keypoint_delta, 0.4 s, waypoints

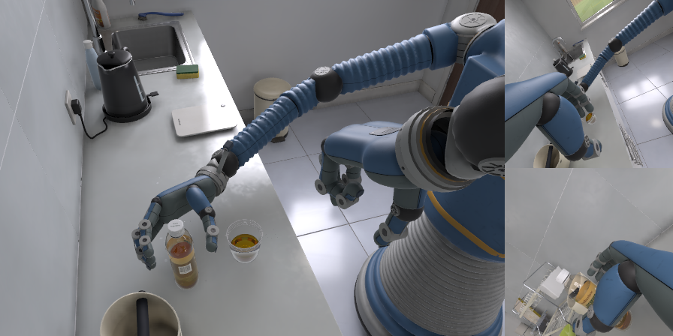R -166 726 511, 20 5 -98, -98 -6 -20, 112, tips 26 6 198, 37 144 199, 7 144 199, -22 145 194. L 177 475 401, 0 100 0, 43 0 -90, 72, tips 27 -26 198, 42 -124 199, 11 -124 199, -18 -64 106. Camera 1702, 0 69 73, 100 0 0

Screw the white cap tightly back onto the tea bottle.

R486489567505501501496500499t500499500i500500500m500500500r500500500 L500500500498500504502500496t500500500i500499500m500499500r500500500
